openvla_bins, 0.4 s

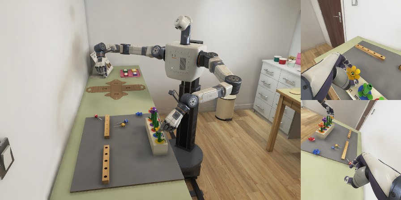R -346 -191 1713, 19 90 39, -4 41 -91, 17, tips 15 24 125, 15 70 125, 6 43 74, -10 40 66, -21 39 60. L 55 158 1218, -55 66 51, 35 -36 86, 28, tips 16 -15 125, 15 -72 125, 7 -44 67, -10 -42 60, -21 -40 54. Base. Camera 806, 1 -91 -41

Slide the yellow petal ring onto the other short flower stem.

128 128 128 128 128 128 47 128 128 128 128 128 128 128 128 128 128 128 128 128 128 128 128 135 132 128 128 128 34 128 128 128 128 128 128 128 128 128 128 128 128 128 128 128 128 128 128
